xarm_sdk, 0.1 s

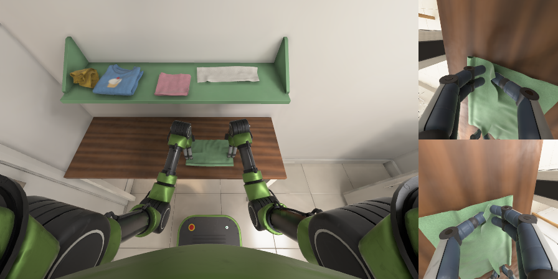R 493 -118 827, -34 7 -94, -94 5 34, 6, tips 0 -12 144, 12 11 145, -12 12 146. L 483 110 826, -34 -7 -94, 94 4 -35, 9, tips 0 14 144, 12 -13 147, -12 -12 146. Base. Camera 102 0 1616, 52 0 -85, 0 -100 0
right.set_servo_cartesian([492.8, -117.6, 826.8, 159.9, 2.8, -93.9])
right.set_gripper_position(41)
right.move_thumb(0.0, -11.6, 144.5)
right.move_index(11.5, 11.2, 145.4)
right.move_middle(-11.5, 12.0, 145.9)
left.set_servo_cartesian([482.7, 109.6, 825.6, -159.7, 3.0, 93.3])
left.set_gripper_position(63)
left.move_thumb(0.0, 13.8, 144.5)
left.move_index(11.5, -12.8, 146.5)
left.move_middle(-11.5, -12.4, 145.7)
base.move(0.0, 0.0, 0.0)

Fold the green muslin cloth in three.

right.set_servo_cartesian([493.6, -117.6, 830.1, 159.9, 2.8, -93.9])
right.set_gripper_position(255)
right.move_thumb(0.0, -29.6, 145.5)
right.move_index(11.5, 28.2, 146.4)
right.move_middle(-11.5, 28.0, 146.9)
left.set_servo_cartesian([483.6, 109.6, 829.0, -159.7, 3.0, 93.3])
left.set_gripper_position(265)
left.move_thumb(0.0, 29.3, 144.9)
left.move_index(11.5, -27.6, 146.0)
left.move_middle(-11.5, -27.4, 146.6)
base.move(0.0, 0.1, 0.0)
